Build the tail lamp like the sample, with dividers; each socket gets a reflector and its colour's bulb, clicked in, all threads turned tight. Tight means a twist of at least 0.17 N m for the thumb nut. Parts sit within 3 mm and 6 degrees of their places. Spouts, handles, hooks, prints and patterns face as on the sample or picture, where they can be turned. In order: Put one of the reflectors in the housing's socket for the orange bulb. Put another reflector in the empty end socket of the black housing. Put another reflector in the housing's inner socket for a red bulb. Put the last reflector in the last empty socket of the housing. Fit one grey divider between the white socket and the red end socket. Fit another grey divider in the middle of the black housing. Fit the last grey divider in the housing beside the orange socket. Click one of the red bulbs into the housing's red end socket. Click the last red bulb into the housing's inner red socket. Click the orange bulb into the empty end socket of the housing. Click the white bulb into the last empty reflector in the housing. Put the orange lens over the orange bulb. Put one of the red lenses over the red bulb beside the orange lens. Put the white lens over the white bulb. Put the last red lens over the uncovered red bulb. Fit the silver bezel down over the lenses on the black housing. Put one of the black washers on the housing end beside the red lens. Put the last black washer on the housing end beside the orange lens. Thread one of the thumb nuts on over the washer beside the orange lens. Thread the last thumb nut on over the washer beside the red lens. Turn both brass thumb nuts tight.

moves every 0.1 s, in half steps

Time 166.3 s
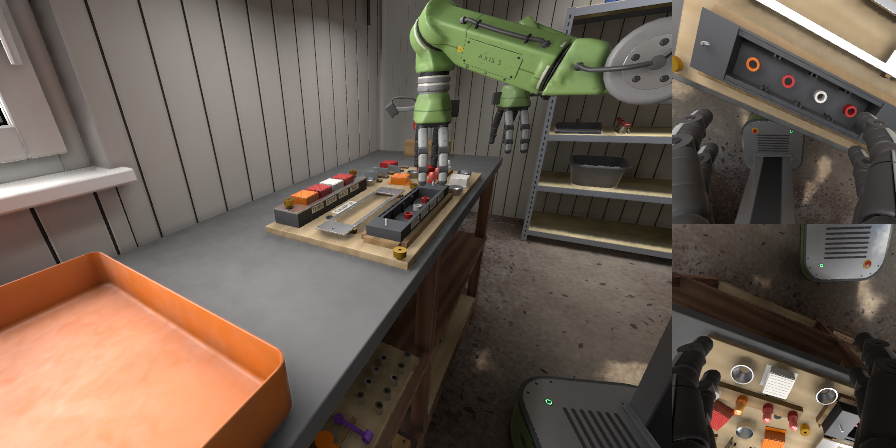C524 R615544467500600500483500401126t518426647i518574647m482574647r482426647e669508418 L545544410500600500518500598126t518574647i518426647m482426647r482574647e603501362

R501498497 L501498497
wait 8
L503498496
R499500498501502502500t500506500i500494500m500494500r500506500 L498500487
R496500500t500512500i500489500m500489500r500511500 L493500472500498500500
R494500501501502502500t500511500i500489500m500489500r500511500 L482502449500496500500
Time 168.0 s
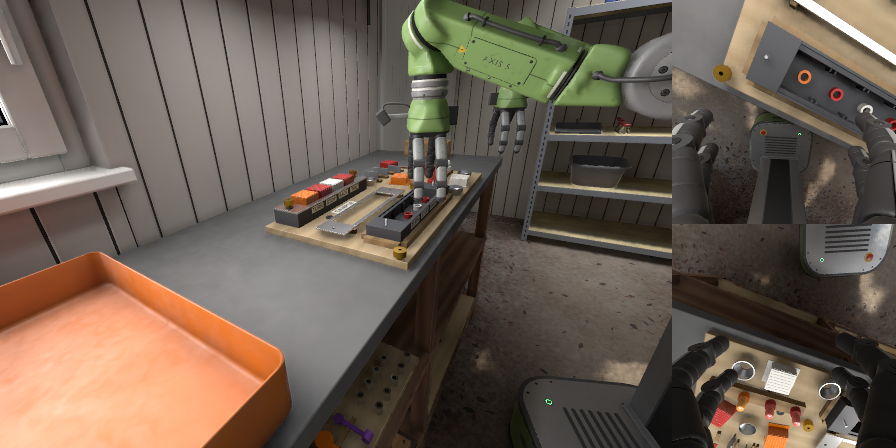C524 R613545467498600500480500402096t518442647i518554647m482554647r482446647e668508419 L537546389500600500513500599126t518574647i518426647m482426647r482574647e601505352

R484502499501506506500t500507500i500489500m500489500r500511500e495506504 L462504399500494500500
R480504501503508505500t500508500i500489500m500489500r500511500e495506504 L462506399500494500500
R479504502503508505500t500508500i500488500m500488500r500512500e494506505 L461506397498494501500
R479504502501508506500t500508500i500488500m500488500r500512500e494506505 L461506397498494501500
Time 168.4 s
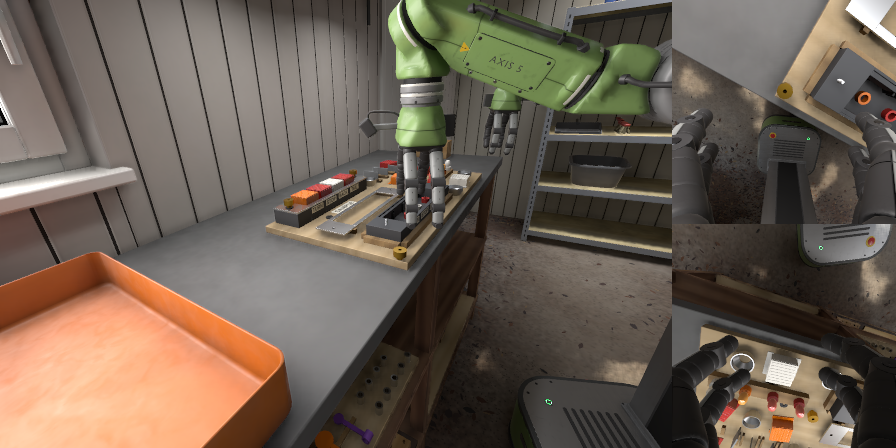C524 R609546468495600501475500403076t518450647i518543647m482543647r482457647e667509420 L530547370500600501509499600126t518574647i518426647m482426647r482574647e598506342

R479504499502508508500t500509500i500488500m500488500r500512500e495506504 L462506400500494500500
R479506497504510509500t500509500i500488500m500488500r500512500 L466506408500494500500
R478506495504514509500t500510500i500488500m500488500r500512500 L471504418498496501500
R474506493503516510500t500512500i500487500m500487500r500513500 L481500443498496501500
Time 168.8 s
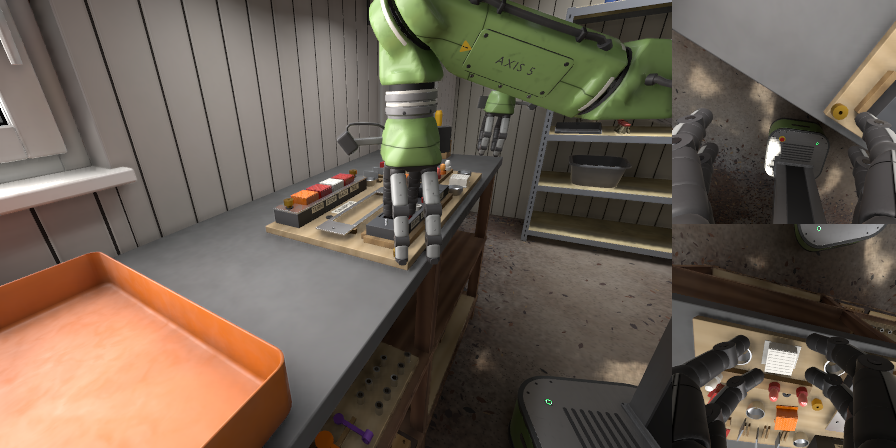C524 R603548468489599504467500406048t518463647i518527647m482527647r482473647e667512420 L520549347501600501505499600126t518574647i518426647m482426647r482574647e594506334

R474508493503516512500t500512500i500487500m500487500r500513500 L490500465
R475510494504516513500t500512500i500492500m500492500r500508500 L495498485
R477510494506516513500t500513500i500494500m500494500r500506500
R476508492506516513500t500513500i500496500m500496500r500504500
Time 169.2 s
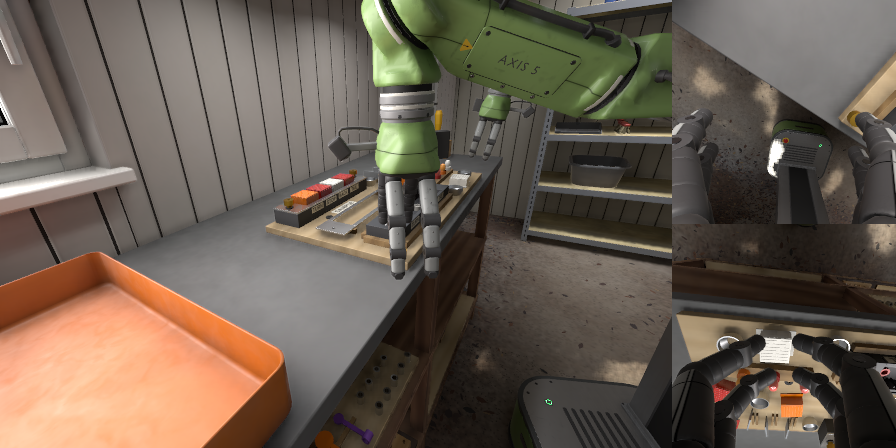C524 R596550466481598510455500411021t518478647i518515647m482515647r482485647e668516420 L519549342501600500503500600126t518574647i518426647m482426647r482574647e593505332

R477508489506518513500t500502499i500495498m500495498r500505498
R476508487506520513500t500505498i500489496m500489496r500511496
R478510486508520512500t500501500i500499500m500499500r500501500
R478510486509520514500t500507498i500494498m500494498r500506498
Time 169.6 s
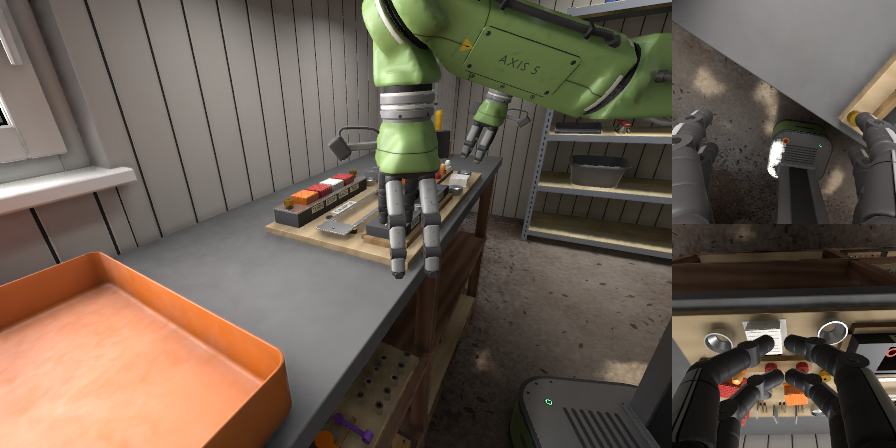C524 R590552464475595518443500418006t518485646i518507645m482508645r482492645e670518419 L519549342500600500503500600126t518574647i518426647m482426647r482574647e593505332

R478510486509520514500t500510497i500490496m500490496r500510496
R480510487511520513500t500500501i500504501m500504501r500496501
R480510487510520511500t500498502
R483510488509518509500
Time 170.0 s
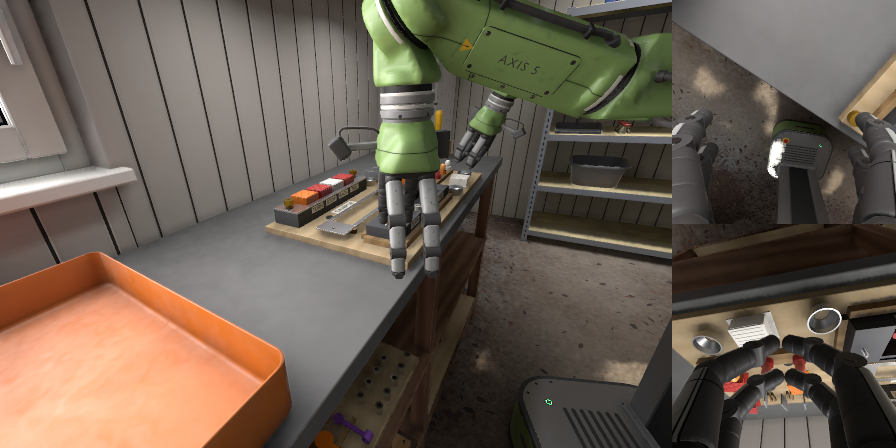C524 R585554461470591529431500428004t518488646i518508645m482509645r482491645e673520418 L519549342500600500503500600126t518574647i518426647m482426647r482574647e593505332

R486510489509516509500
R486510489509514509500
R486508489508514507500
R488510490508514507500
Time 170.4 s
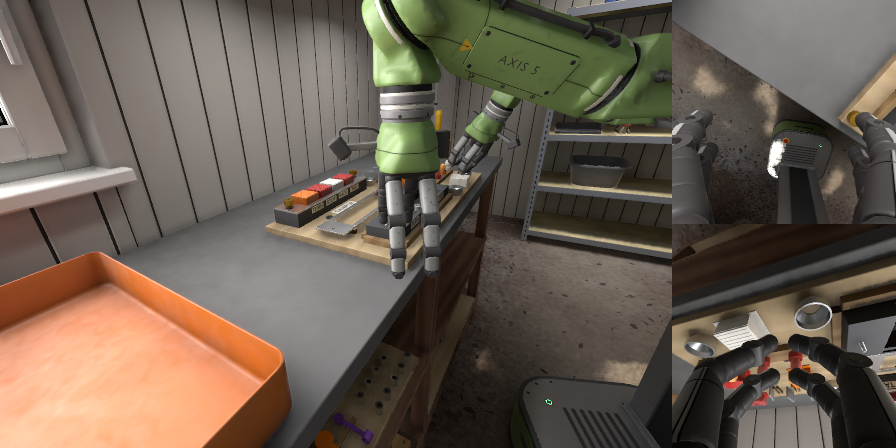C524 R582556460469587537424501435008t518487646i518512646m482512646r482488646e674521420 L519549342500600500503500600126t518574647i518426647m482426647r482574647e593505332

R490510489505512506500
R495508494504508505500
R498506496
R502506499500500500500
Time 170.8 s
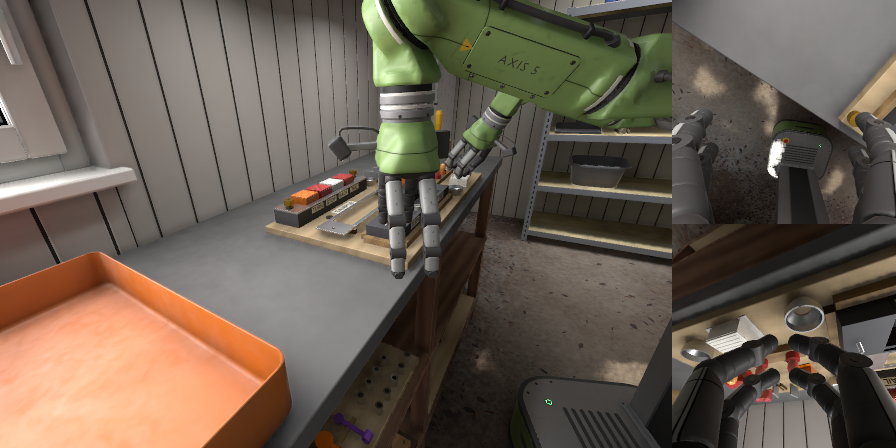C524 R580558458469585543419500442009t518487646i518512646m482512646r482488646e674521420 L519549342500600500503500600126t518574647i518426647m482426647r482574647e593505332

R502506499
R500508500
R500508500
R502504499
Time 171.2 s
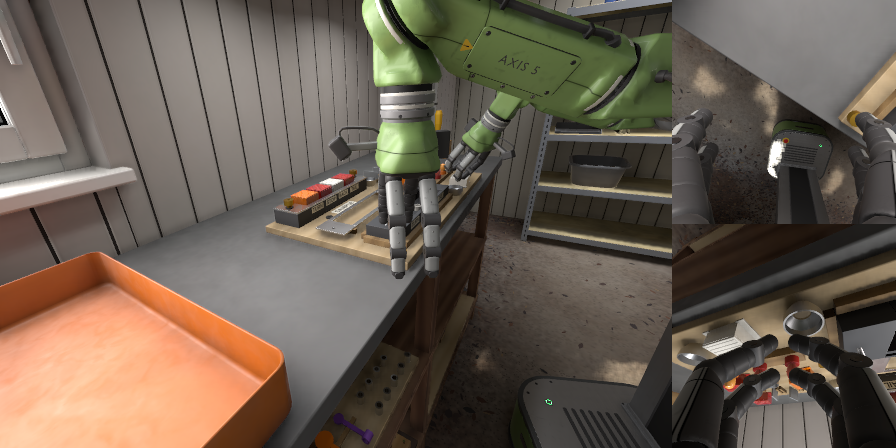C524 R579560458469585543419500441009t518487646i518512646m482512646r482488646e674522420 L519549342500600500503500600126t518574647i518426647m482426647r482574647e593505332

hold
hold
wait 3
R504498498 L504498500
hold
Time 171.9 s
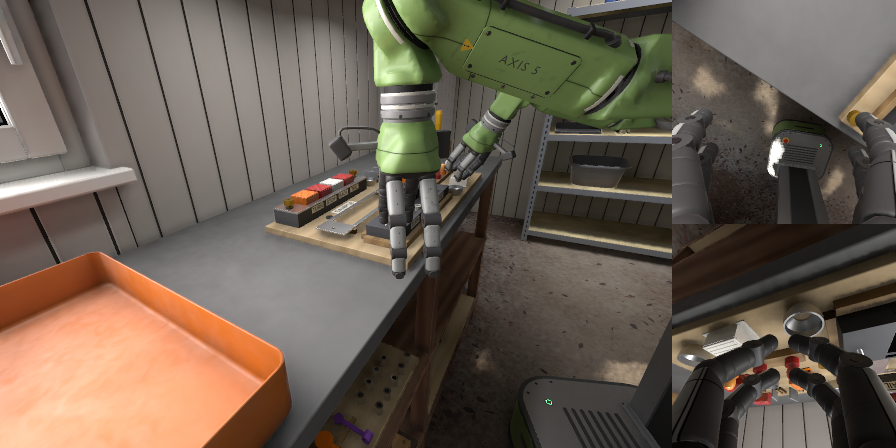C524 R580560458469585543419500441009t518487646i518512646m482512646r482488646e674521420 L519549342500600500503500600126t518574647i518426647m482426647r482574647e593505332

hold
R503498501
hold
R501502502
R500510500
R498518501
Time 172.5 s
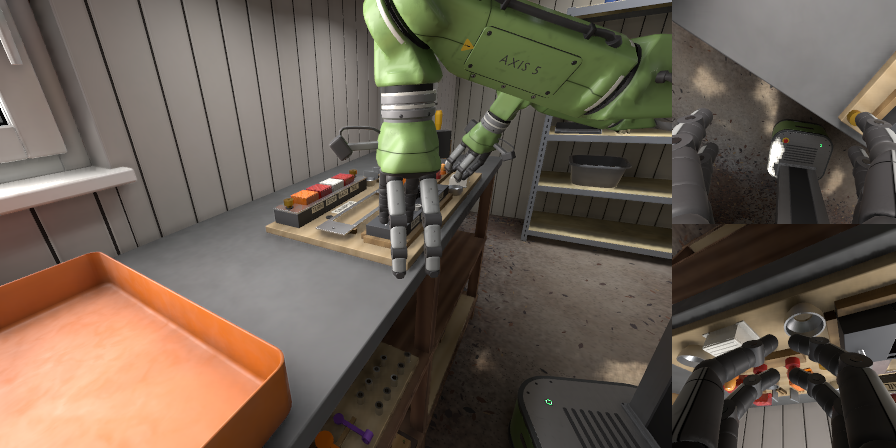C524 R580561458469585543419500441009t518487646i518512646m482512646r482488646e674522420 L519549342500600500503500600126t518574647i518426647m482426647r482574647e593505332

R498520501
R501520502
R503516501
R502510499
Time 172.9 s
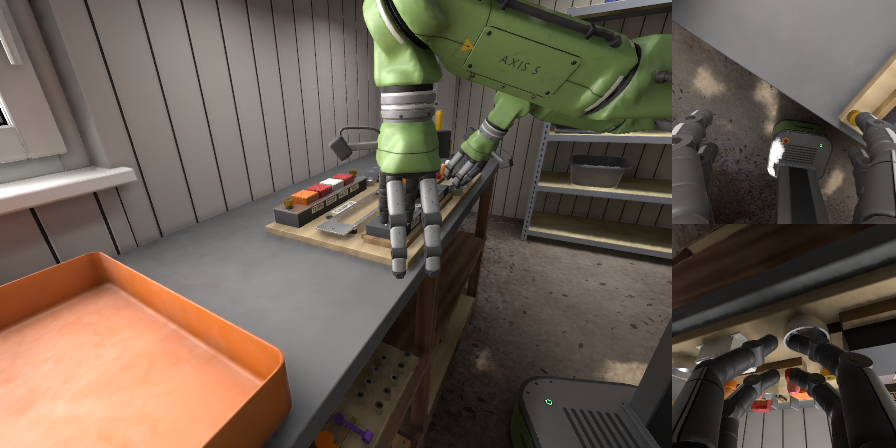C524 R579566458469585543419500441009t518487646i518512646m482512646r482488646e675522420 L519549342500600500503500600126t518574647i518426647m482426647r482574647e593505332

hold
hold
hold
Rt500505500i500496500m500496500r500504500
hold
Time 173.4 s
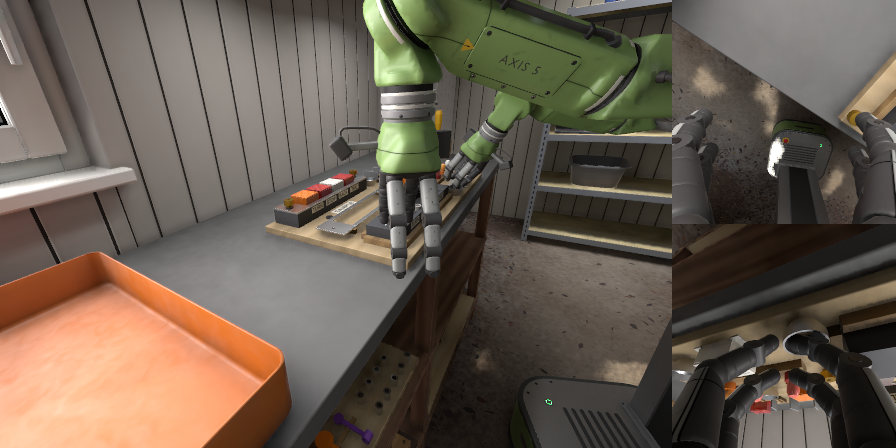C524 R579566458469585543419500441005t518490647i518511646m482511646r482489646e675522420 L519549342500600500503500600126t518574647i518426647m482426647r482574647e593505332

Rt500505500i500496500m500496500r500504500
Rt500505500i500496500m500496500r500504500
Ri500495500m500496500r500504500
Rt500502499i500496499m500497499r500503499
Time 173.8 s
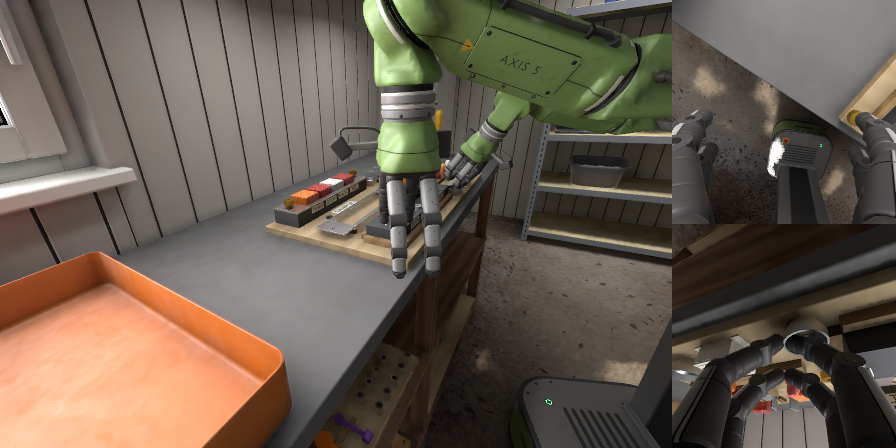C524 R579566458469585543419500441000t518493647i518508647m482507647r482493647e675522420 L519549342500600500503500600126t518574647i518426647m482426647r482574647e593505332

Rt500506496i500489494m500491495r500509495
Rt500512493i500482490m500484491r500516491
Rt500513493i500482490m500483491r500517491
R502492499t500513493i500482491m500483491r500517491
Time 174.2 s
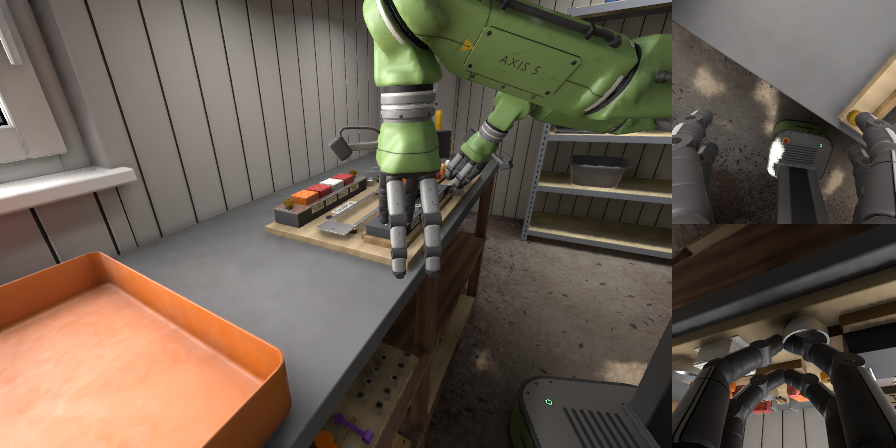C524 R579566458469585543419500441000t518494646i518507646m482505645r482495645e675522420 L519549342500600500503500600126t518574647i518426647m482426647r482574647e593505332

R502480499
R497462495t500513494
R486442485
R470444466500498500500
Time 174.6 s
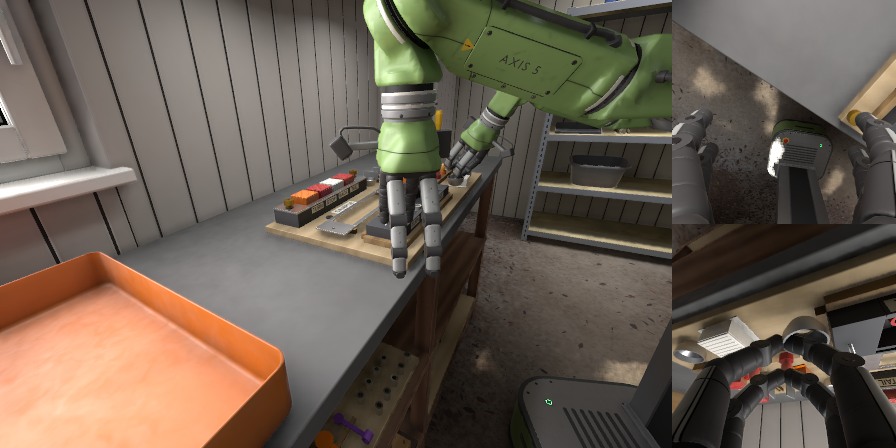C524 R577557456469585543419500441000t518494646i518507646m482505645r482495645e672522421 L519549342500600500503500600126t518574647i518426647m482426647r482574647e593505332

R448460443500496500500 L502498499
R432480429
R427492422498496501500
R426498421498494501500
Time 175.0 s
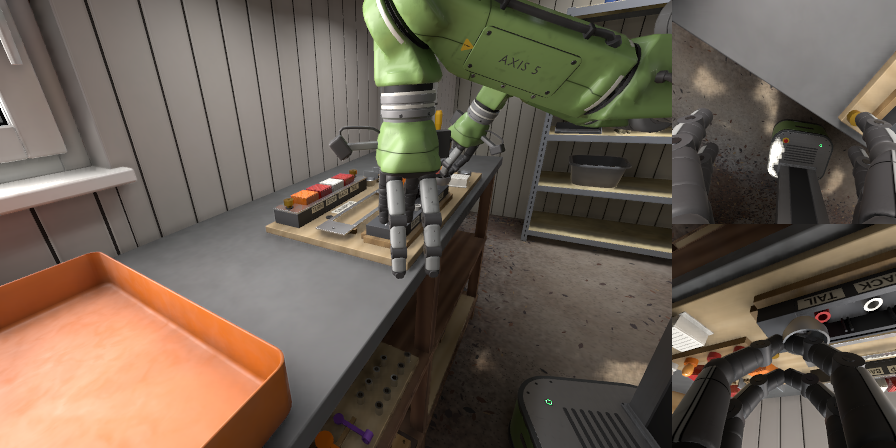C524 R562553440468585542421500439000t518494646i518507646m482505645r482495645e658521421 L519549342500600500503500600126t518574647i518426647m482426647r482574647e593505332

R425498419
R427498418498496501500
R427498420498494501500
R427498420
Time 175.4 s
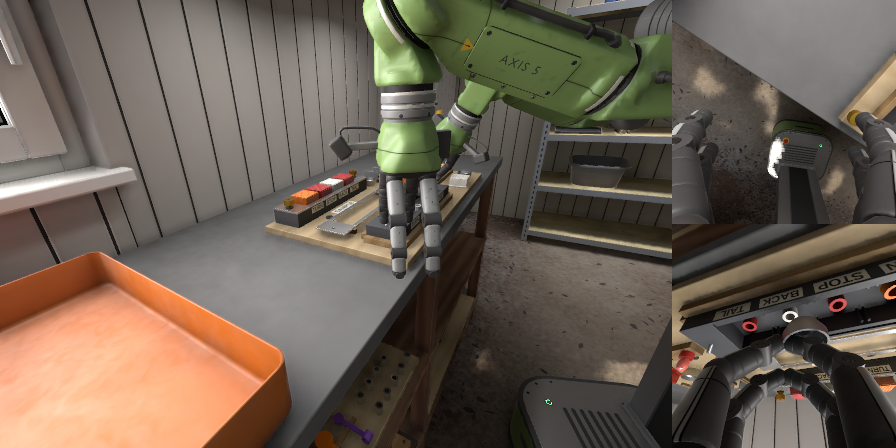C524 R545553422467585541423500436000t518494646i518507646m482505645r482495645e641518416 L519549342500600500503500600126t518574647i518426647m482426647r482574647e593505332

R426498421498496501500
R434508428498494501500
R444524440
R464532462
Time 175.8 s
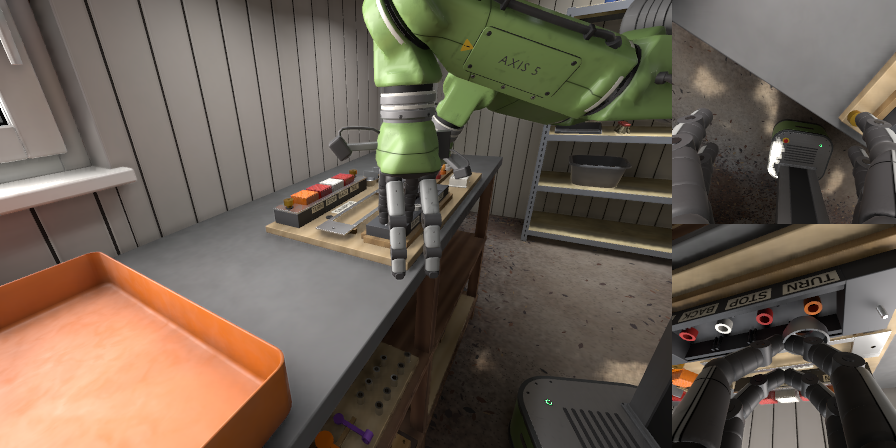C524 R531557407466585540424501435000t518494646i518507646m482505645r482495645e626512408 L519549342500600500503500600126t518574647i518426647m482426647r482574647e593505332

R485532483
R499524498498498501500
R504510503
hold
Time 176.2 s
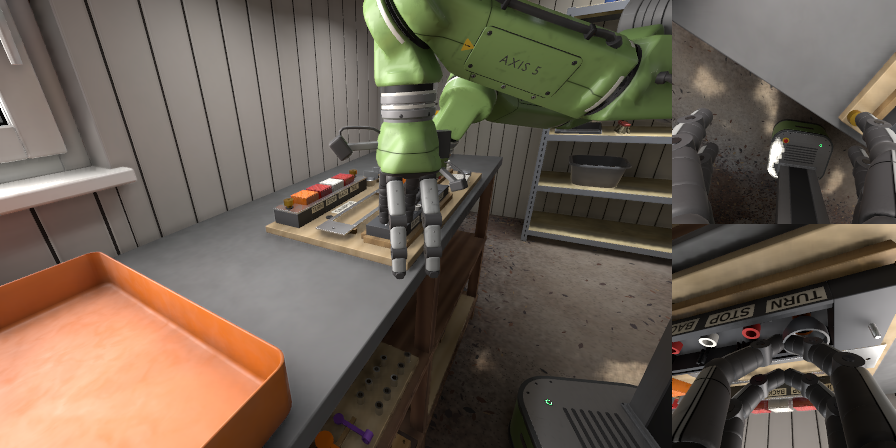C524 R530561406465585540425500434000t518494646i518507646m482505645r482495645e624512407 L519549342500600500503500600126t518574647i518426647m482426647r482574647e593505332

hold
hold
hold
R501504502
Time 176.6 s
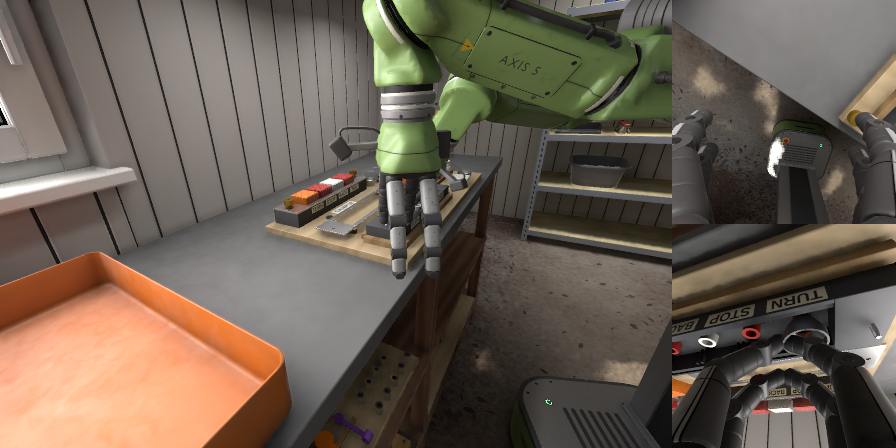C524 R530561406465585540425500434000t518494646i518507646m482505645r482495645e625512407 L519549342500600500503500600126t518574647i518426647m482426647r482574647e593505332

R501508502
R501510502
R501510502
R501508502
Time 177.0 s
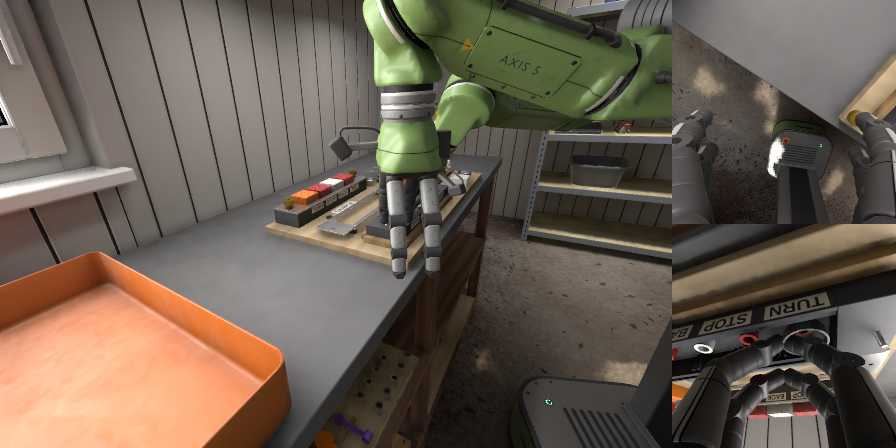C524 R529563406465585540425500434000t518494646i518507646m482505645r482495645e624512407 L519549342500600500503500600126t518574647i518426647m482426647r482574647e593505332

R503508501
hold
hold
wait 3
R504498503
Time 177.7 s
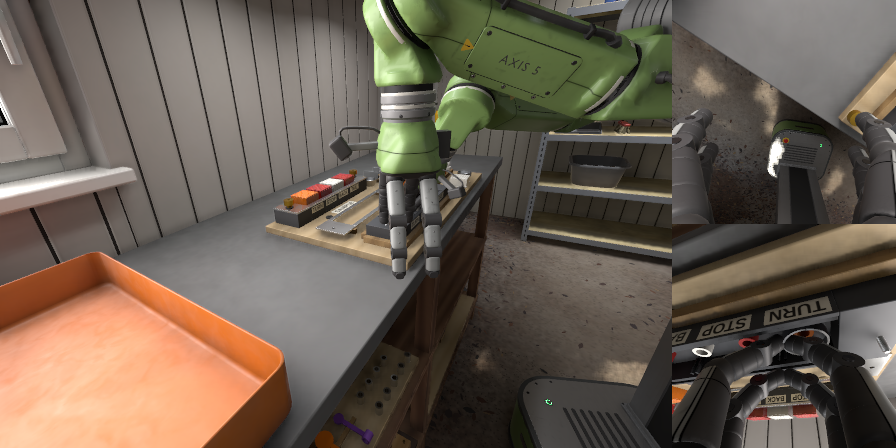C524 R530564406465585540425500434000t518494646i518507646m482505645r482495645e624512407 L519549342500600500503500600126t518574647i518426647m482426647r482574647e593505332

hold
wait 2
R503500501t500506497i500490496m500491496r500509496
Rt500499500i500499500m500499500r500501500
Ri500501500m500501500r500499500
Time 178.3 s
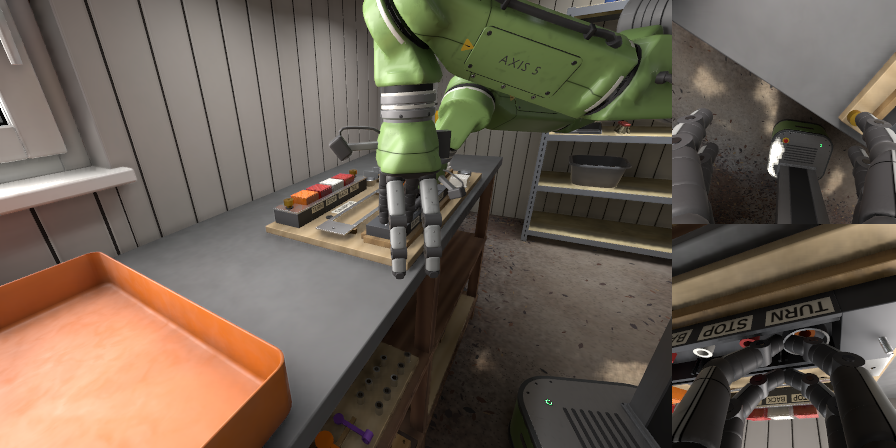C524 R530565406465585540425500434000t518493646i518507646m482506646r482494646e625512407 L519549342500600500503500600126t518574647i518426647m482426647r482574647e593505332

Rt500499500i500502500m500502500r500498500
R501494502t500499499i500502499m500502499r500498499
R501492502t500498500i500503500m500502500r500498500
R503482501t500497500i500503500m500502500r500498500
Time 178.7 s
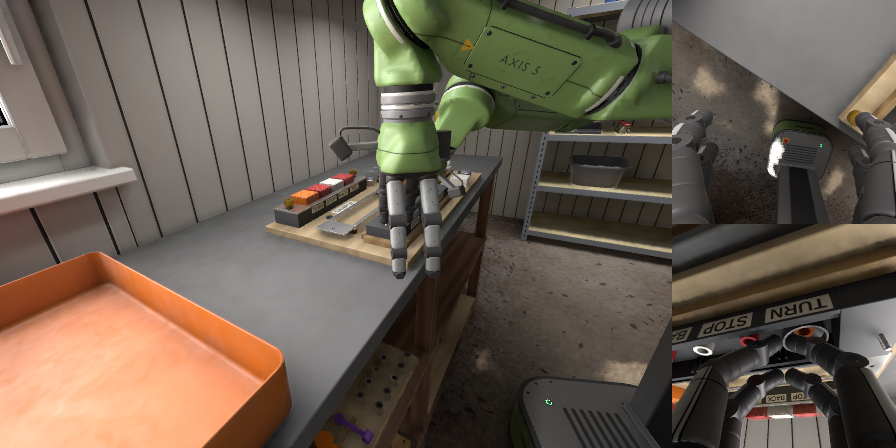C524 R530564406465585540425500434002t518491646i518510646m482508645r482492645e624512407 L519549342500600500503500600126t518574647i518426647m482426647r482574647e593505332

R504472505i500502500
R509460522501502502500t500498500m500502500r500498500
R514454547500508500500t500498500i500501500m500502501r500498501
R521470574500514500500m500502501r500498501
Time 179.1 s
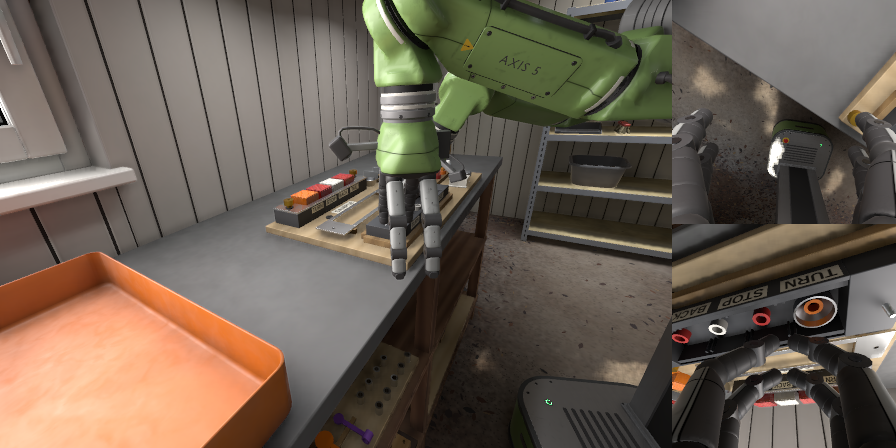C524 R531556411466585540423500436007t518488646i518512646m482510646r482490646e626512409 L519549342500600500503500600126t518574647i518426647m482426647r482574647e593505332

R525488597500518500500m500502501r500498501
R528498609502520499500
R528498609502520499500
R530500608500520500500
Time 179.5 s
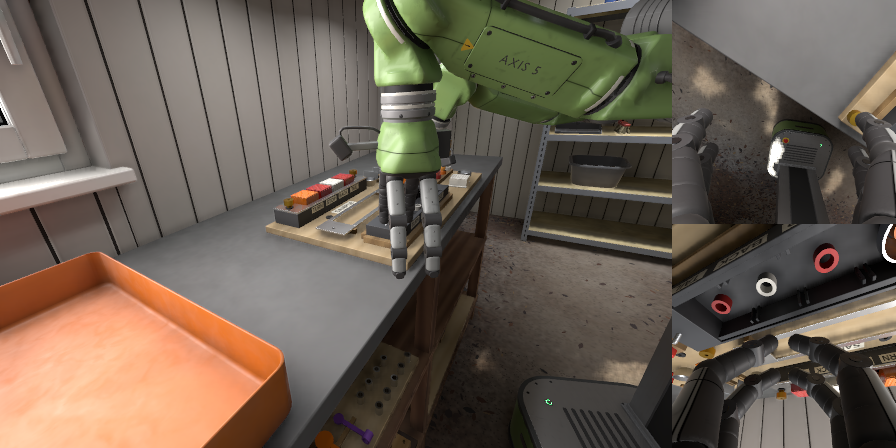C524 R536555431471585544416500446009t518488646i518512646m482512647r482488647e630515417 L519549342500600500503500600126t518574647i518426647m482426647r482574647e593505332

R530500608500520500500
R529498606502520499500
R529498606503520501500
R528498607503522501500
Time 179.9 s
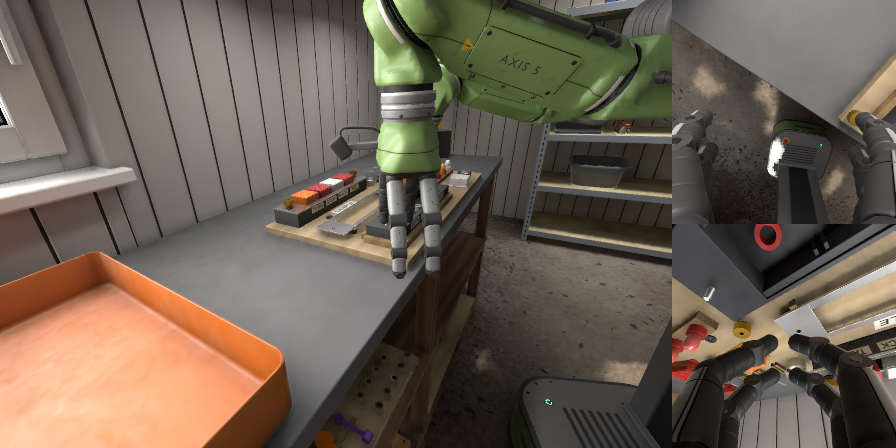C524 R543555457479585548408500460009t518488646i518512646m482512647r482488647e632516423 L519549342500600500503500600126t518574647i518426647m482426647r482574647e593505332

R528500607500520500500
R529498606500520500500
R530498608502520499500
R529498606502520499500
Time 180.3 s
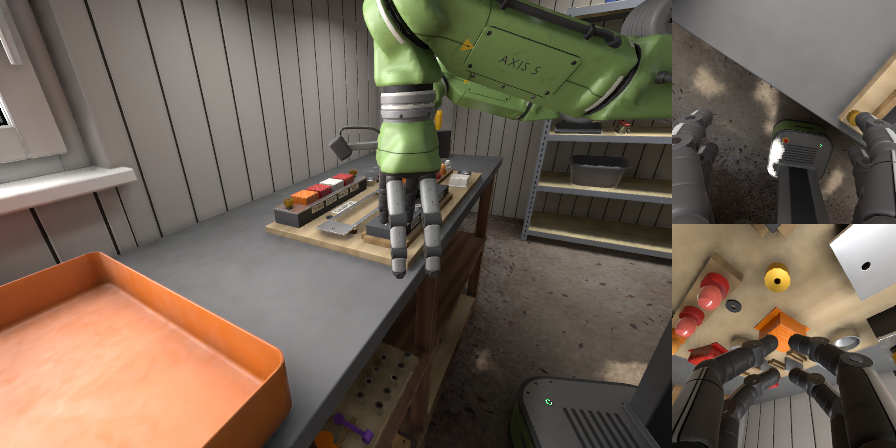C524 R549555481487585551403500475009t518488646i518512646m482512647r482488647e631515430 L519549342500600500503500600126t518574647i518426647m482426647r482574647e593505332

R529500604503520501500
R525508592503518501500
R521514574500514500500
R513522545500508500500
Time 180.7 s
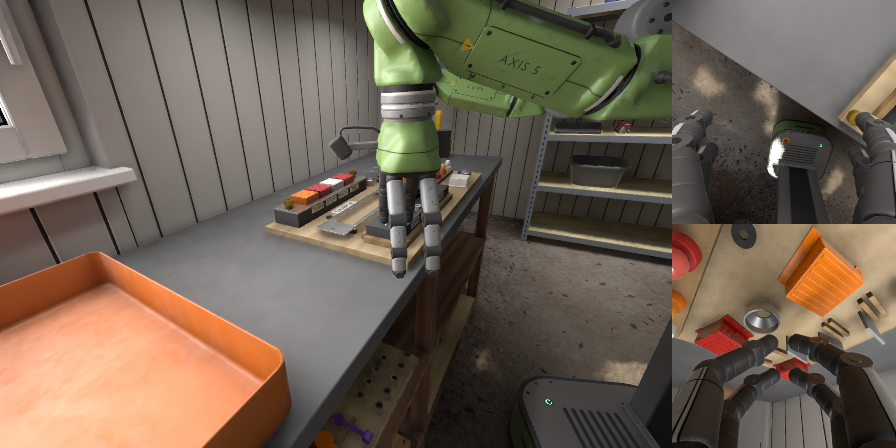C524 R554557500493585552401500487009t518488646i518512646m482512647r482488647e629513438 L519549342500600500503500600126t518574647i518426647m482426647r482574647e593505332

R506522517
R504514498
R503502496
hold
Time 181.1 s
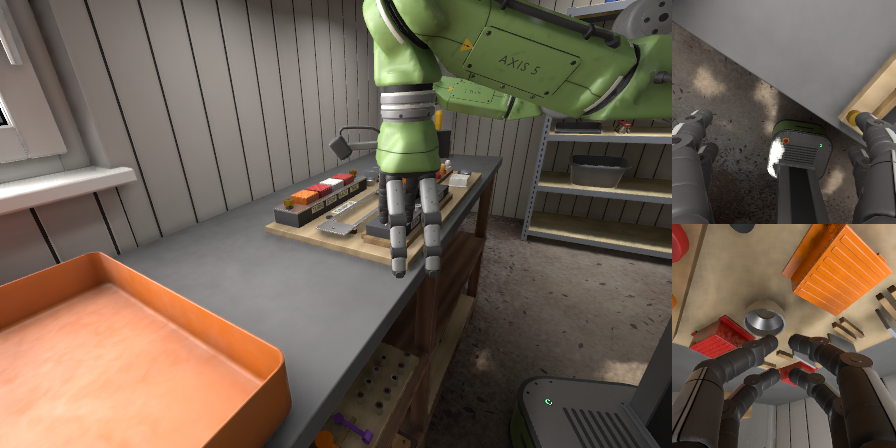C524 R555561504494585553401500489009t518488646i518512646m482512647r482488647e629513438 L519549342500600500503500600126t518574647i518426647m482426647r482574647e593505332

hold
hold
hold
R501498497
hold
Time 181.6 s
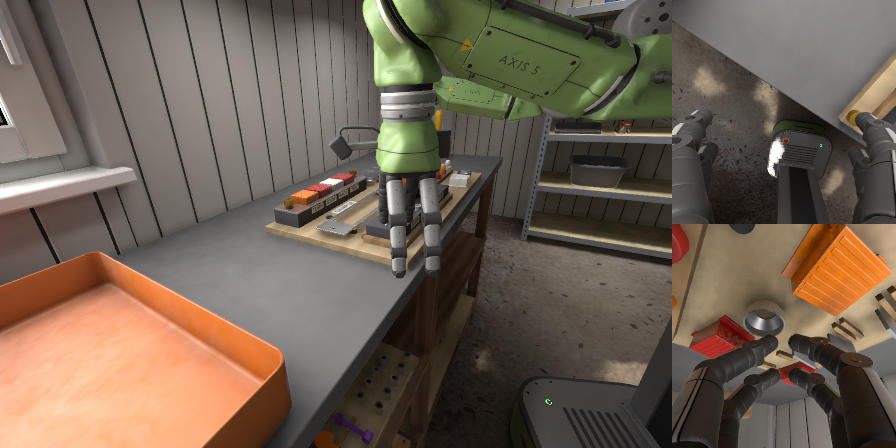C524 R555561504494585553401500489009t518488646i518512646m482512647r482488647e629513438 L519549342500600500503500600126t518574647i518426647m482426647r482574647e593505332

R501498497
hold
hold
hold
R501506497
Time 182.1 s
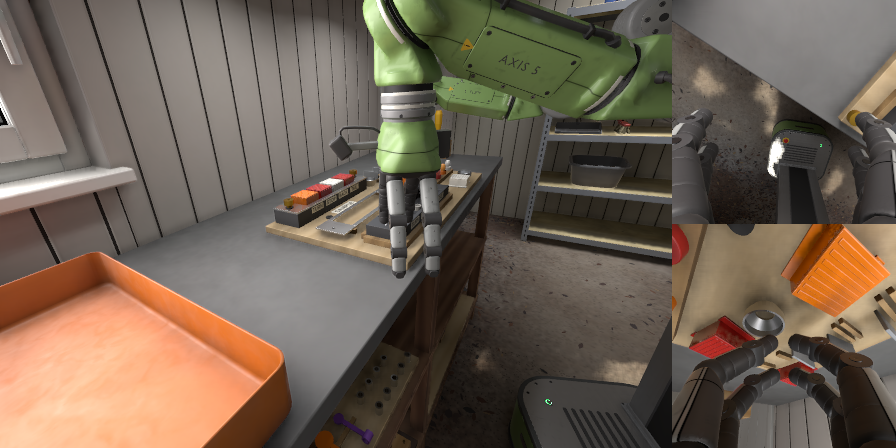C524 R554561503494585553401500489009t518488646i518512646m482512647r482488647e629513438 L519549342500600500503500600126t518574647i518426647m482426647r482574647e593505332

R501512497
R501518497
R501520497
R502516499
